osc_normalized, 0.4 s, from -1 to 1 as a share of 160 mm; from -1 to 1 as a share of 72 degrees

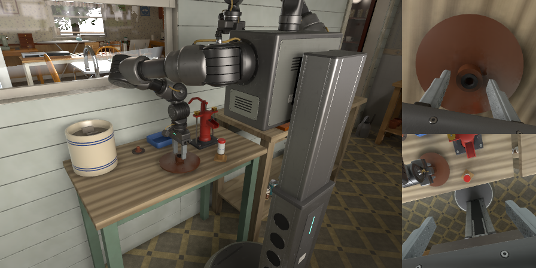R 316 -14 497, 0 0 -100, 0 -100 0, 110. L 393 185 55, -1 0 -100, 100 2 -1, 58. Base. Camera -436 724 617, 71 -57 -42, -61 -79 3

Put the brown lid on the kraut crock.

[0.000, 0.000, 0.000, 0.000, 0.000, 0.000, -1.00, 0.001, -0.001, -0.115, 0.000, 0.000, 0.000, -0.05, 0.000, 0.000, 0.000]
